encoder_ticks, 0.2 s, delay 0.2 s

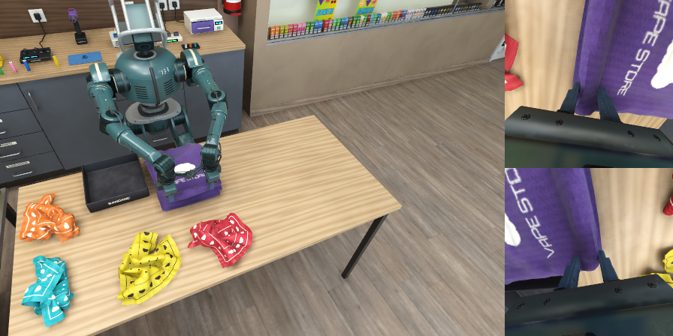R joints 91 2 -108 34 -71 87 -59, 601 -90 78, -12 0 -99, 99 -2 -12, 34. L joints 89 3 -100 35 102 -89 -60, 599 89 76, -12 0 -99, -99 2 12, 34. Torso joints 353. Base. Camera 1458 -188 1102, -61 34 -72, 44 90 6
3083,2075,816,2437,1242,3038,1376,34,3056,2086,906,2447,3203,1037,1367,34,353,0,0,2048

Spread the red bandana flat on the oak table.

3089,2080,814,2451,1237,3027,1383,34,3060,2100,907,2478,3197,1052,1383,34,353,0,0,2048
